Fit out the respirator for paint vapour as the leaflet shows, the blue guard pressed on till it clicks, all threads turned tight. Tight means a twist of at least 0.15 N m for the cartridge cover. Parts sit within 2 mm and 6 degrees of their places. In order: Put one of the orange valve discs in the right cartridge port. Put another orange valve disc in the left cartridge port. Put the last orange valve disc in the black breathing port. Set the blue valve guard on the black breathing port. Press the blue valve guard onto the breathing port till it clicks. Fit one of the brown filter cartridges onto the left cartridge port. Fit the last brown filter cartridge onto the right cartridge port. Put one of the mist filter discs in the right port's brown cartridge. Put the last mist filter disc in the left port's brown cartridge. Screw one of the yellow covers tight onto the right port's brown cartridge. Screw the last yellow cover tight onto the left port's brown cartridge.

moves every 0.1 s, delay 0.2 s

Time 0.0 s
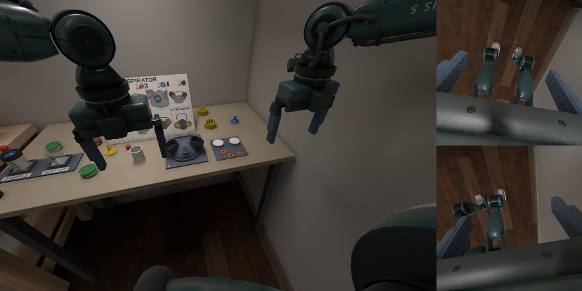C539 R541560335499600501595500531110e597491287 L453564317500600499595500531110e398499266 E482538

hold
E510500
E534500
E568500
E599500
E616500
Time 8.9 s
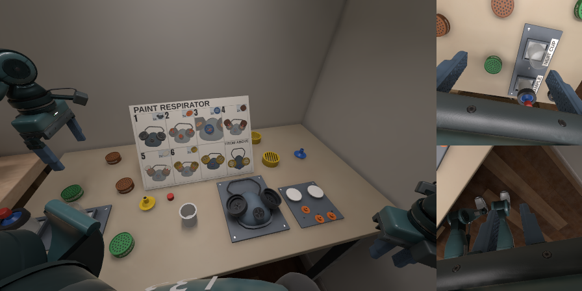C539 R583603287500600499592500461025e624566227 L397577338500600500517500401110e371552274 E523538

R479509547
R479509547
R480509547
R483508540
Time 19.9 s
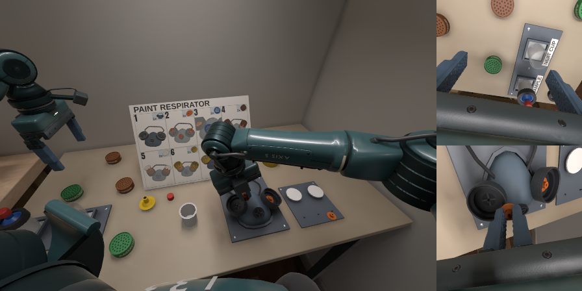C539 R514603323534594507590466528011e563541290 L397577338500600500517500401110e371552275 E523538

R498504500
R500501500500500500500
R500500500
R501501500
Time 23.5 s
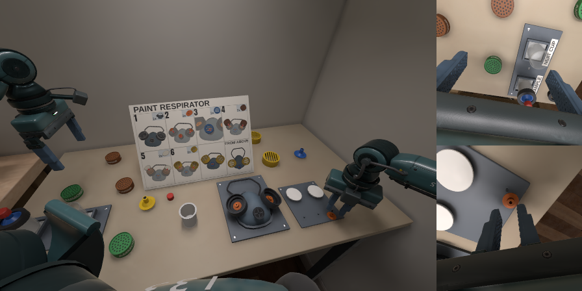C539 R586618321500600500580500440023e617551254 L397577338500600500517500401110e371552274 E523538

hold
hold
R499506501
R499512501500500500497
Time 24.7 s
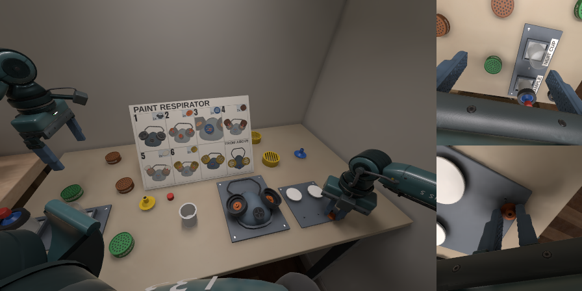C539 R586625321500600500579500439020e616554255 L397577338500600500517500401110e371552275 E523538

hold
R500500500500500500497
R500500500
R500500500500500500497
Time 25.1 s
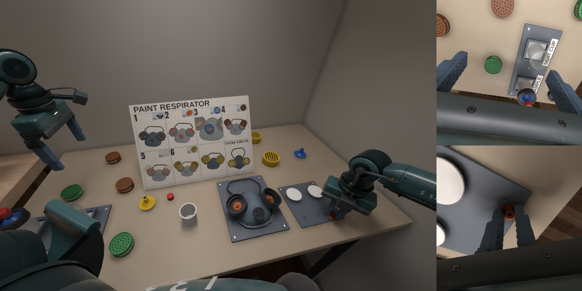C539 R586625321500600500579500439014e616554255 L397577338500600500517500401110e371552275 E523538

hold
R500500500500500500497
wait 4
R500492500
R499484500
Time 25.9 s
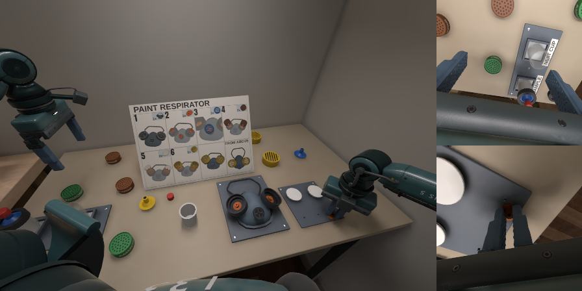C539 R586625321500600500579500439011e616554255 L397577338500600500517500401110e371552275 E523538

R491479499503500501500
R481477498507500502500
R470477496509500502500
R462479494511500502500
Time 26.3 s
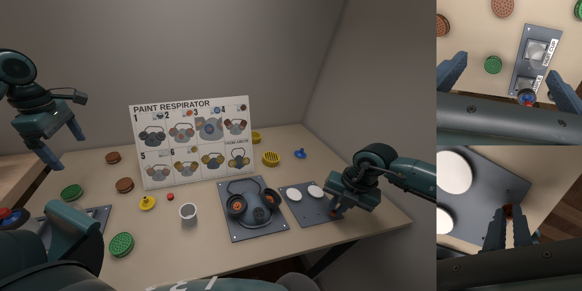C539 R584618321499600503579502439011e617552254 L397577338500600500517500401110e371552274 E523538

R456483493511500503500
R454486493511500503500
R453489493511500503500
R453492492511500503500
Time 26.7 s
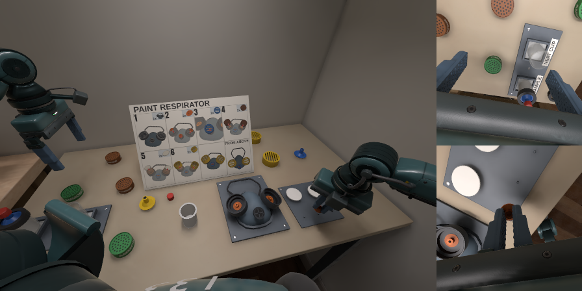C539 R567609318496598519579514440011e618550252 L397577338500600500517500401110e371552275 E523538

R452495493511500503500
R452497494511500503500
R452499495512500503500
R453502495511500503500
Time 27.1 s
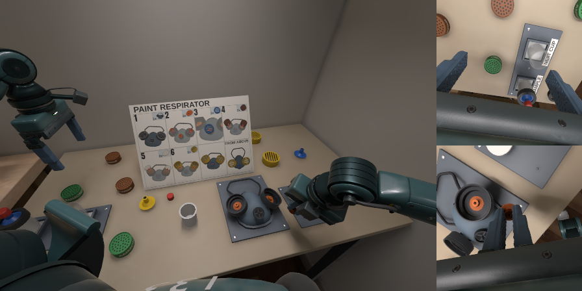C539 R546607315493594534578527444011e615552257 L397577338500600500517500401110e371552275 E523538

R463505498509500502500
R475507501506500501500
R488505502503500501500
hold
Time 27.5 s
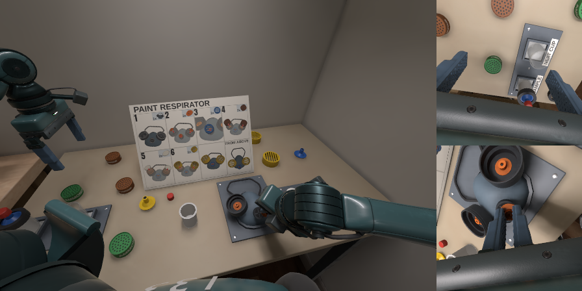C539 R528608314490587548577537449011e605558267 L397577338500600500517500401110e371552275 E523538

R500500500
hold
R500501500
R501503501
R501506501
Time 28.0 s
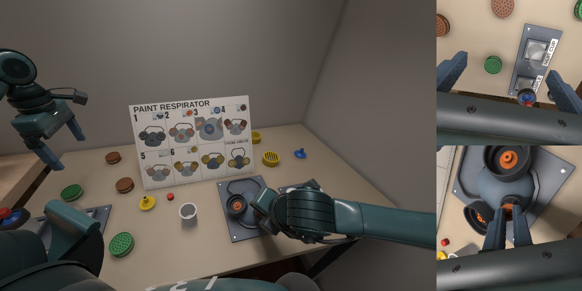C539 R527609314489587549577538449011e605559267 L397577338500600500517500401110e371552275 E523538

R500508503
R499508504501499500500
R499507504
R500506503500500500508
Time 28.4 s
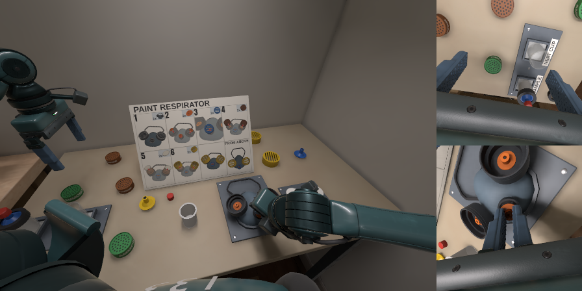C539 R527611315489587549577538449011e604560267 L397577338500600500517500401110e371552275 E523538

hold
R499501500
R499500500
hold
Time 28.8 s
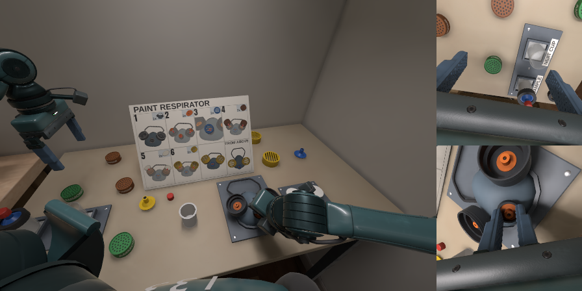C539 R527613316489586549577538450019e604561267 L397577338500600500517500401110e371552274 E523538

hold
L501499512501500495500e500493503
L502499525502499490500e501489509
L503499535503498486500e503489516
L504499540504499484500e504490518
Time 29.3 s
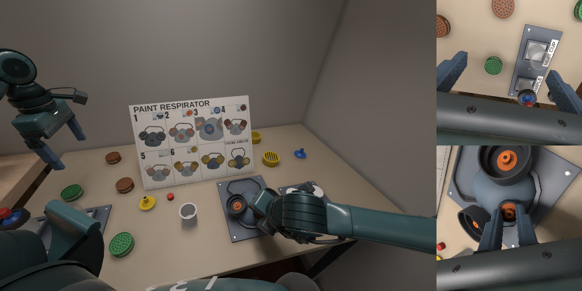C539 R527614316489586549577538450019e604561267 L398577340503600500517500401110e371551275 E523538

L504499542504499484500
L504499541503498484500
L503499533503498487500
L502499523503499491500
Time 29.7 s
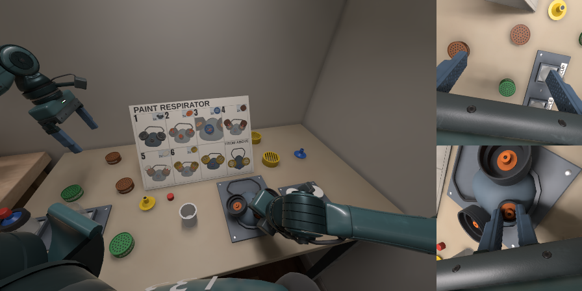C539 R527614316489586549577538450019e604561267 L399577356524597505519500402110e373546283 E523538

L501499511502500495500
hold
L500500501
L500500500
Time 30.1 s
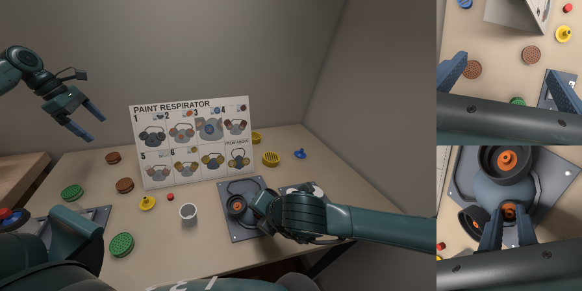C539 R527614316489586549577538450019e604561267 L400577366538592508521500402110e375543289 E523538

R501498499 L500501501
R502490494 L502507504501499500500
R504481490 L505513508503498500487
R512476488498500500500 L507518512505497499500
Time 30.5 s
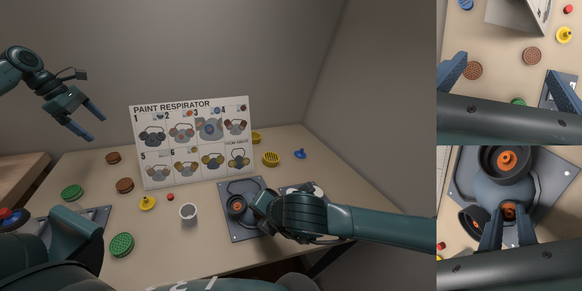C539 R527613315489586549577538450019e604561267 L400577367538592509521501402110e375543289 E523538

R521475487495500499500 L508521516505497499480
R533477483493500499500 L509522518506497499500
R541479478493500498500 L510521519506497499485
R545483474493500498500 L509520518506496499500
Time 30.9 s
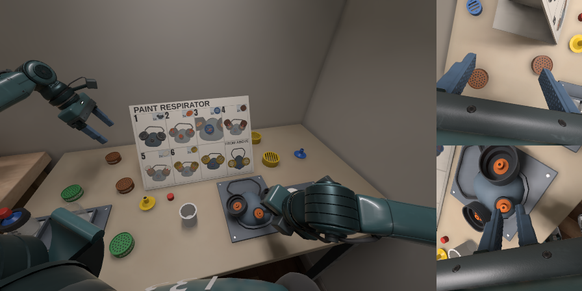C539 R534603310490588545578536448019e609555264 L403585373539591516525507403085e375543289 E523538

R546488471492500498500 L508520519505495499489
R547492470491500498500 L507520521504494498500
R547494469491500498500 L506519521503493498492
R548495468492500498500e515489444 L506519521502492498500
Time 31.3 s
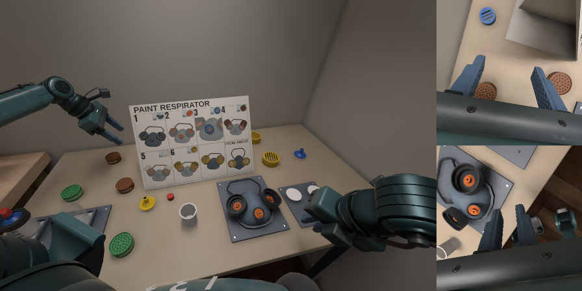C539 R553596298492593536578528445019e622548246 L407594381539588526531514406065e376543292 E523538

R547497467492500498500e511491442 L507519520502491497495
R547498467492500498500e506494443 L508519520501491496500
R546498467492500498500 L510519519500490496500
R546498467492500498500 L511519519499489496500
